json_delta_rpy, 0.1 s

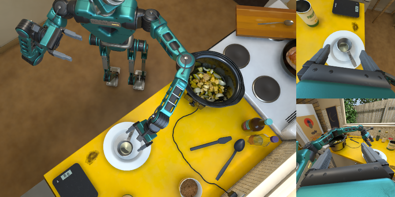R 318 -70 421, 20 97 -15, 98 -20 5, 94. L 655 232 190, 44 -50 -74, -75 -66 0, 94. Camera 691 283 1258, -23 -1 -97, -14 99 2

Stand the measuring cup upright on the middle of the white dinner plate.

{"left": {"position": {"x": 0.0, "y": -0.1, "z": 0.0}}}
